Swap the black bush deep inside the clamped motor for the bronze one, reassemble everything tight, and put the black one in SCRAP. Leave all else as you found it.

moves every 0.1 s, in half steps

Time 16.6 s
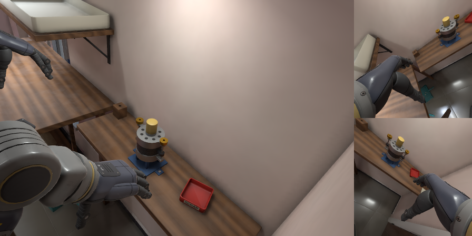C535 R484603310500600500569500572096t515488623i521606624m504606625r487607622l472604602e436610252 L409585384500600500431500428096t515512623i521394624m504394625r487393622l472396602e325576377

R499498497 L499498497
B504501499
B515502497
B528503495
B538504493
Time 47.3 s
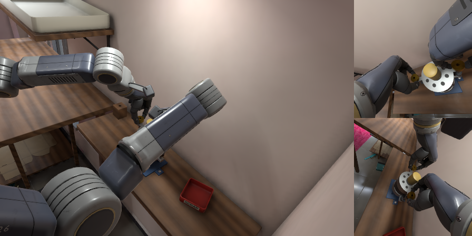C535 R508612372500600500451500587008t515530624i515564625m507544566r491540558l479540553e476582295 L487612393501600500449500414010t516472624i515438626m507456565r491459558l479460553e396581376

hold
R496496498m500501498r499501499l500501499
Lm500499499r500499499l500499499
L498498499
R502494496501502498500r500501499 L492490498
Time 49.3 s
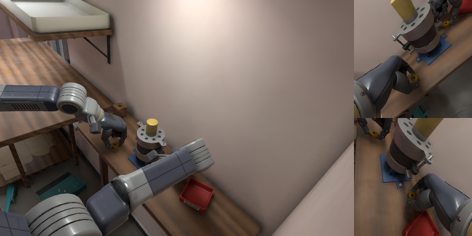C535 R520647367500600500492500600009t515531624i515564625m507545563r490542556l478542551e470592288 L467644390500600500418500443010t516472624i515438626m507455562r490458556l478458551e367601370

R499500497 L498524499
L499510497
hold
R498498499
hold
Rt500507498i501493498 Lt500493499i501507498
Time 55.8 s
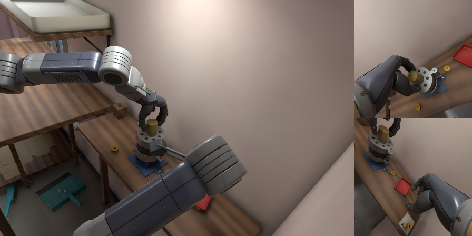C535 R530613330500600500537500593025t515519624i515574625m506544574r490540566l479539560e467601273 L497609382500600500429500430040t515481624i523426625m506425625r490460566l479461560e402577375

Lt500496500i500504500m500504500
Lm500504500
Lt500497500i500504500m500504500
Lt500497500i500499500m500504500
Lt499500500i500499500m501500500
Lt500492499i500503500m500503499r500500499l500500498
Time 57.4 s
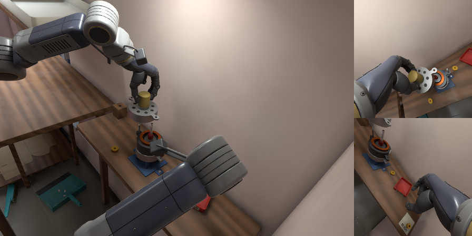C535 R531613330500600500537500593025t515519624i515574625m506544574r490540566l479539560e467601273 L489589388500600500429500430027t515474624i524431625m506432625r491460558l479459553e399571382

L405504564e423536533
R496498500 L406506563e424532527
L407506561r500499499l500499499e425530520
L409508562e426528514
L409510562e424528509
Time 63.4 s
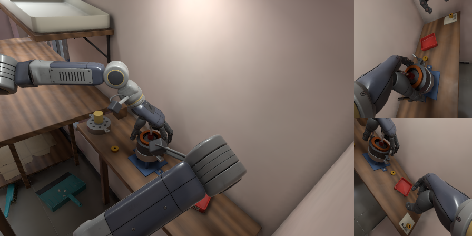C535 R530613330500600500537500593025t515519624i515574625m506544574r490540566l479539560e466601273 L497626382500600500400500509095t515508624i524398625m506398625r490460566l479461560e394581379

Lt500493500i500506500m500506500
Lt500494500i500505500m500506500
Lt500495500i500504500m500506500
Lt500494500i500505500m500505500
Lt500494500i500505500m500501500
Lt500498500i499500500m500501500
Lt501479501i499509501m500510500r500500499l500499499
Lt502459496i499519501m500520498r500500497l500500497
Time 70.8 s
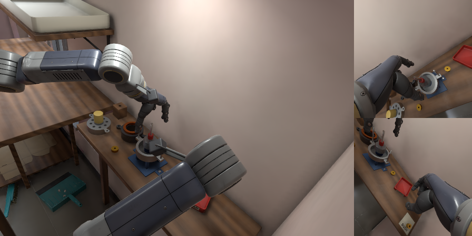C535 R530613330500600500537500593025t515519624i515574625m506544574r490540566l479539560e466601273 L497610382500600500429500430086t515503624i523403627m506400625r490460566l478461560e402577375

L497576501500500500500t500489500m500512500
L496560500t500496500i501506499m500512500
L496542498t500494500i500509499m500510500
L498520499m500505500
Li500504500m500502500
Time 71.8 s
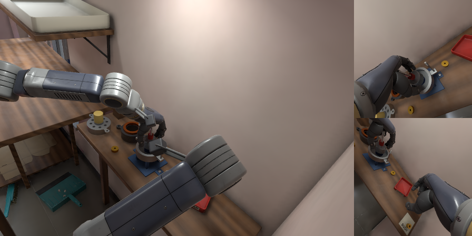C535 R530613330500600500537500593025t515519624i515574625m506544574r490540566l479539560e466601273 L497624382500600500429500430049t515486624i523421625m506421625r490459566l479461560e399582373

Lt500496500i500505500m500505500
Lt500496500i500505500m500505500
Li500505500m500505500
Lt500496500i501500500m501500500
Lt500491499i500504499m500504499r500500499l500500499
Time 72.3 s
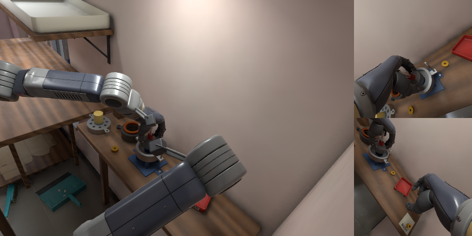C535 R530613330500600500537500593025t515519624i515574625m506544574r490540566l479539560e466601273 L497624382500600500429500430040t515482624i524427626m506426625r490459566l479461560e399582373

Lt501480496i499509498m500509497r500500497l500500497
Lt502472492i498514497m499514495
L496494500i498514497r500500497l501500497
L496474500t502473492i498515496m500515495r500500497l501500497
L498450499
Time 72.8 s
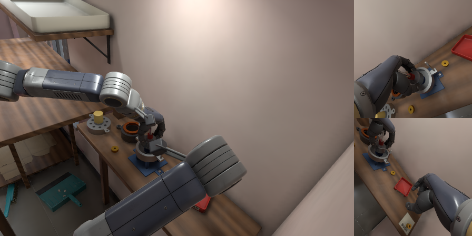C535 R530613330500600500537500593025t515519624i515574625m506544574r490540566l479539560e466601273 L497623382500600500429500430036t515479624i524427625m506427625r491460562l479461556e399582373

L498434499r499500497l500500498
R495496502 L495430502i498515497r499500497l500500498
R483484518 L480434507
R470472543500502500500 L462444515500502500500t503472492r500499498l500499498e480492528
R454476566500506500500 L433462531500508500500e450510537
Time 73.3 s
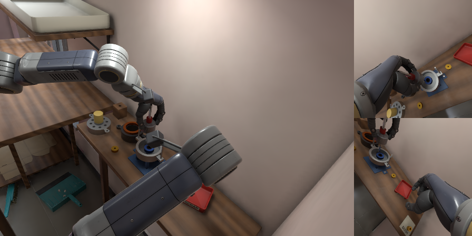C535 R529611333500600500537500593025t515519624i515574625m506544574r490540566l479539560e467600275 L495608383500600500429500430036t515479624i524428625m506427625r490460558l479461553e399578377

R443488583500508500500 L411478542499514502500e425526536
R439494590501510498500 L400492545497514501500r500499499l500499499e415534531
R439496590501510498500 L401496544500514500500e413534521
R440498588500508500500 L403498543500512500500e414532512
R442500589500508500500 L404496541500512500500r500499499l500499499e416528507
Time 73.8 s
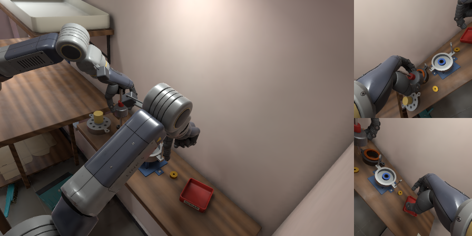C535 R512608359500600500545500589025t515519624i515574625m506544574r490540566l479539560e463599284 L468604396501600500420501440036t516479624i524428625m506427625r490458557l478459551e376587384

R442506589500510500500 L404498541499514502500e419526501
R444514585501510498500 L403500543499514502500e421524493
R451536573503506499500 L406508542500512500500e424524485
R460558556503504499500 L416518536500512500500
R476566530 L441530525
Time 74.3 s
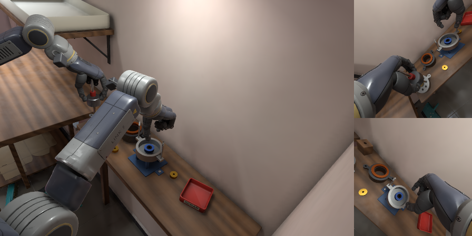C535 R499616380500600500551500586025t515519624i515574625m506544574r490540566l479539560e458597292 L443607407501600500414501450036t516479624i524428625m506427625r490458556l478458551e354595380

R491558511 L465536513
R500534500 L485524503
L496506498
R499498497500500500500
hold
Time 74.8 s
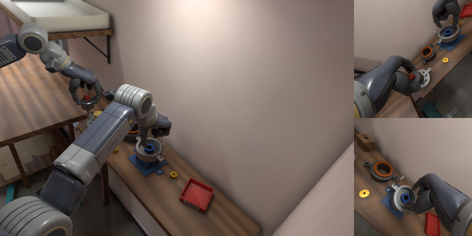C535 R498624382500600500551500586025t515519624i515574625m506544574r490540566l479539560e457599291 L439613409500600500413500451036t516479624i524428625m506427625r490458556l478458551e350598376

hold
hold
R500498496
R501498494 L502496496
hold
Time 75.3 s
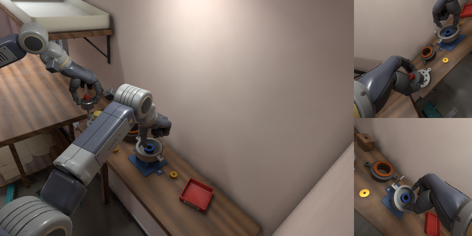C535 R498624382500600500551500586025t515519624i515574625m506544574r490540566l479539560e457599291 L439613409500600500413500450036t516479624i524428625m506427625r490458556l478458551e350598376

L500496496
R499498497
hold
R499508497t500503499i500499500
R498528499t501510498i501492499m500500498r500501498l500500498
R496540498t500504500i500497500m501500500r500501500l501500500
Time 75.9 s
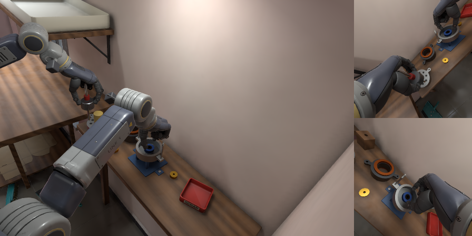C535 R498627382500600500551500586020t515523624i515572625m506544574r490540566l479539559e456599291 L439613409500600500413500450036t516479624i524428625m506427625r490458556l478458551e350598376

R496536498502498501500t501510499i501490499m500500498r500500498l500500498
R498522499t499495501i499504501m500500501r500500501l500500501
R501508498
Rt499493501i499506501m500500502
Rt500497500i500502500
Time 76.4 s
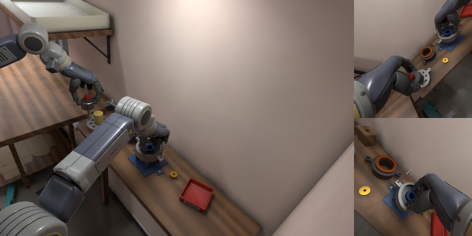C535 R497633382500600500550500586022t514520624i515573626m506544574r490540566l479539560e455600289 L439613409500600500413500450036t516479624i524428625m506427625r490458556l478458551e350598376

hold
Rt501507500i500495500
Rt501506500
Rt500505500i500495500
Rt499500500i500499500
Rt500504499i500495499m500500499r500500499l500500499
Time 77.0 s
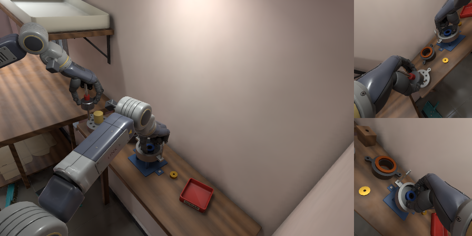C535 R497633382500600500550500586017t515525625i515569626m506544574r490540566l479539560e455600289 L439613409500600500413500450036t516479624i524428625m506427625r490458556l478458551e350598376

Rt501507498i501492498m500500497r500500497l501500497
R499492497
R499480497t501507499m500500497r500500497l501500497
R499466497t500507499m500500497r500500497l500500498
R500456496m500500497r500500497l500500498
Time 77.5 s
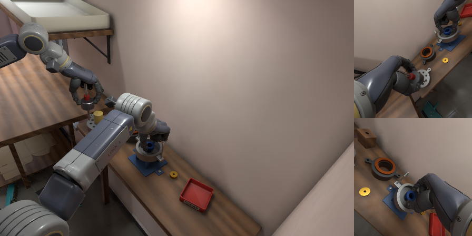C535 R497629382500600500550500586015t515525624i515568625m506544570r490540562l479539556e456600290 L439613409500600500413500450036t516479624i524428625m506427625r490458556l478458551e350598376

R500442491m500500497r500500497l500500498
R503426486
R509418471m500500497r500501498l500501498
R515418449
R522440427
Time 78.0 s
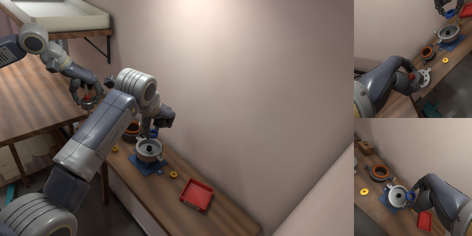C535 R499610376500600501551499586015t515525624i515568625m507544566r491541559l479540553e459597291 L439613409500600500413500450036t516479624i524428625m506427625r490458556l478458551e350598376

R529470411m500501499r499501499l500501499
R529510411
R525548422
R519576440
R513592459
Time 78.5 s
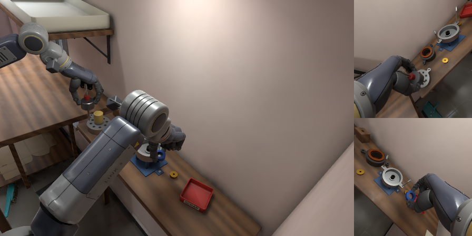C535 R506616356500600501551500586016t515525624i515568625m507545565r490542558l478541552e456605279 L439613409500600500413500450036t516479624i524428625m506427625r490458556l478458551e350598376

R507598474
R502600483
R501590489
R501576494
R500558496 Lm499514496
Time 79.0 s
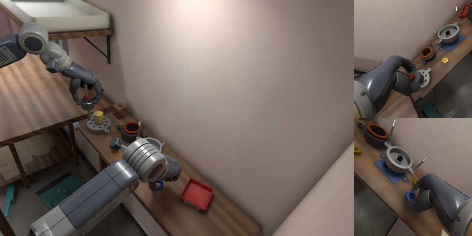C535 R508641352499600500550500586016t515525624i515568625m507545565r490542558l478541552e448609271 L439613409500600500413500450036t516479624i524428625m506427625r490458556l478458551e350598376

R499542497
R499524497
hold
hold
hold
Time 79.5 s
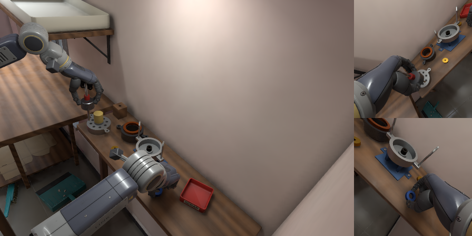C535 R508647351500600500551500586016t515525624i515568625m507545565r490542558l478541552e447610270 L439613409500600500413500450036t516479624i524428625m506427625r490458556l478458551e350598376

Rt501506499i500495499
Rt500502500i500498500
Rt500499500i500501500
Rt500498500i501502500
Rt500497500i500503500
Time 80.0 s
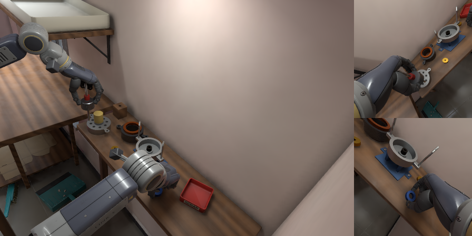C535 R508647351500600500551500586019t515524624i516570625m507545565r490542558l478541552e447610270 L439613409500600500413500450036t516479624i524428625m506427625r490458556l478458551e350598376

Rt500497500i500503500
Rm500499502r500500502l500500502
Rm500499505r500499504
R498494499t500499500m500499507l501497503
R498472499m500500506r500500504l501498503
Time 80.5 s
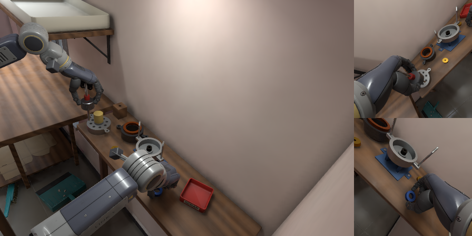C535 R508646352500600500551500586022t515521624i515573625m507543571r490541561l479539555e447610270 L439613409500600500413500450036t516479624i524428625m506427625r490458556l478458551e350598376

R498444499m500500504r500501503l500499502
R497420501r500500502l500500502
R497404505r500500502l500500502
R493398512m500500501
R490398522l501500502
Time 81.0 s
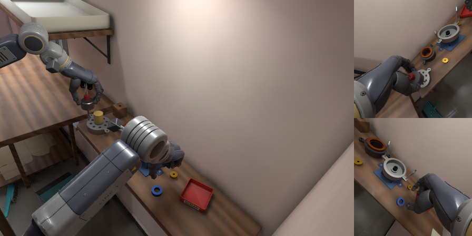C535 R507623354500600501551500586022t515521624i515573625m507543574r490541565l478539558e452607275 L439613409500600500413500450036t516479624i524428625m506427625r490458556l478458551e350598376

R485408540r500499501
R478422556e542464553
R472452576
R469484586
R467520585
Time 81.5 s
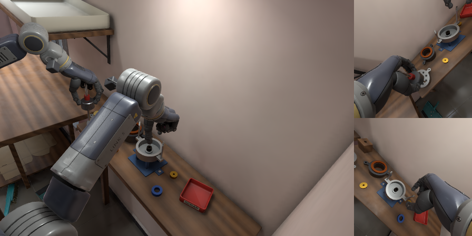C535 R500610373500600500550500586022t515521624i515573625m507543574r490540566l479539559e460599289 L439613409500600500413500450036t516479624i524428625m506427625r490458556l478458551e350598376

R474546572
R483556543
R493552517
R497534501
R499512497
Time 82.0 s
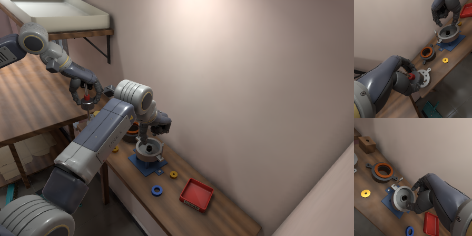C535 R497622382500600500550500586022t515521624i515573625m507543574r490540566l479539559e457598291 L439613409500600500413500450036t516479624i524428625m506427625r490458556l478458551e350598376

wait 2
Ri500501500
Rt500496501i500505501m499500504
Rt500487502i502516502m499502520 Lt501472491
Rt500476500i502525500m498523541
Rt500473498i506525498m498556544
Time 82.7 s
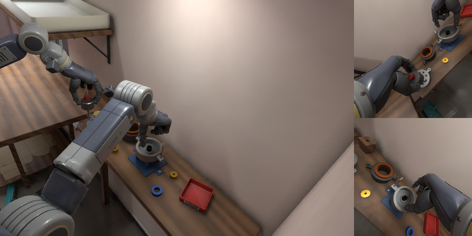C535 R497622382500600500550500586045t515508626i517589627m505547598r490540566l479539559e457598291 L439613409500600500413500450036t515479624i524428625m506427625r490458556l478458551e350598376

Rt500480497i507517497m501556528
Rm502536507
Rm502516500
hold
Rt500503501i500496501m500494500
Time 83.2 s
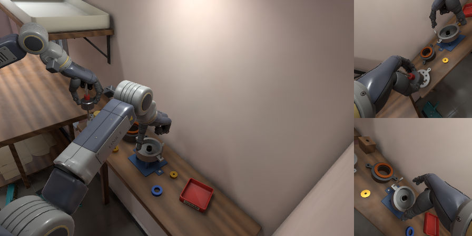C535 R497622382500600500550500586096t515488623i524606624m506604625r490540566l479539559e457598291 L439613409500600500413500450036t514479624i524428625m506427625r490458556l478458551e350598376

Rt500511501i500488501m500488500
Ri500488501m500488500
Rt500512500i500492499m500488500
Rt500511500i500492499m500488500
Rt500513500i500490500m500488500
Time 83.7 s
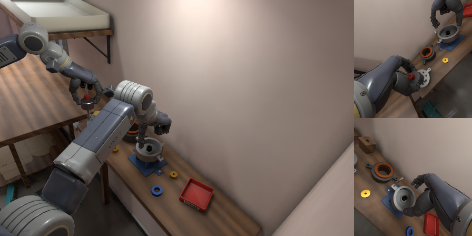C535 R497622382500600500550500586070t515504624i523590625m506587625r490540566l479539559e457598291 L439613409500600500413500450036t514479624i524428625m506427625r490458556l478458551e350598376

Rt500513500i500488500m500488500 Lt503472492
Rt500511500i500488500m500488500
Rt500510500i500488500m500488500
Rt500509500i500488500m500489500
Rt500510500i500490500m500495500
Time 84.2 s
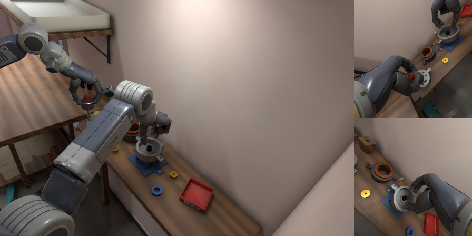C535 R497622382500600500550500586033t515521624i523571626m506568626r490540566l479539559e457598291 L439613409500600500413500450036t515479624i524428625m506427625r490458556l478458551e350598376

Rt500508500m500496500
Rt500504500i500497500
Rt501502499i500497499m500497499
R499502497t501510497i500494498m500495498r500500498l500500498
R499526497t500501500i501500500m500501500r500500501l500500501
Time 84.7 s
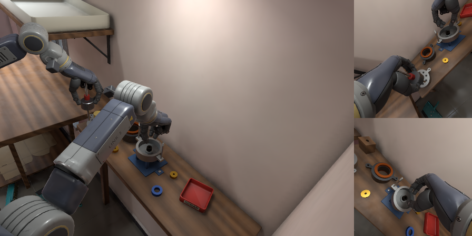C535 R497622382500600500550500586017t515530623i523562625m506562624r490540565l479539559e457598291 L439613409500600500413500450036t515479624i524428625m506427625r490458556l478458551e350598376

R500552496498502499500i500502501m500502501r500500501l500500501
R500552496l500500501
R499538497
R499520497
hold
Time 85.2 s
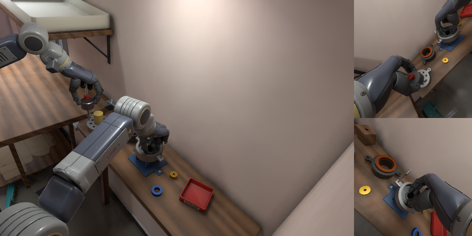C535 R497633382500600499551500586019t515529624i523564626m506563625r490540566l479539560e455600289 L439613409500600500413500450036t515479624i524428625m506427625r490458556l478458551e350598376

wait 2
Rm500502500
Rt500504500i500495500m500497500
Rt500505500m500496500
Rt500505500i500494500m500496500
Rt500504500i500499499m500495500
